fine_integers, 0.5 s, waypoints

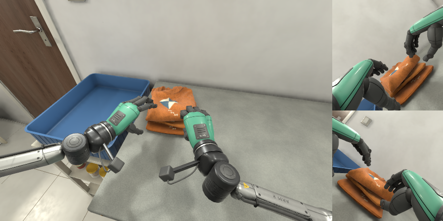R 510 -47 878, 70 12 -70, 69 11 71, 29, tips 15 25 124, 21 69 125, 4 69 125, -12 70 122, -28 71 109. L 530 82 876, 58 -41 -71, -57 42 -71, 89, tips 15 5 125, 21 -99 126, 4 -99 125, -13 -99 122, -28 -99 105. Base. Head 2 32. Camera 190 3 1239, 73 3 -69, 3 -100 -1
50952,-4720,87788,16271,19185,8024,2895,1478,2497,12406,2082,6868,12527,386,6916,12521,-1240,6997,12202,-2803,7135,10911,53038,8222,87598,-11781,23301,-9586,8875,1493,505,12459,2091,-9869,12552,378,-9872,12535,-1252,-9888,12182,-2815,-9885,10529,0,0,0,312,5513

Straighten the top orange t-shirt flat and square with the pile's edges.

53254,-3476,87366,16732,18678,7707,2920,1487,2467,12412,2073,6871,12537,381,6979,12477,-1243,6987,12206,-2784,7134,10911,53051,8241,87586,-11784,23304,-9589,8875,1508,423,12460,2085,-9788,12549,382,-9808,12532,-1248,-9907,12179,-2808,-9897,10530,1,-10,1,340,5537
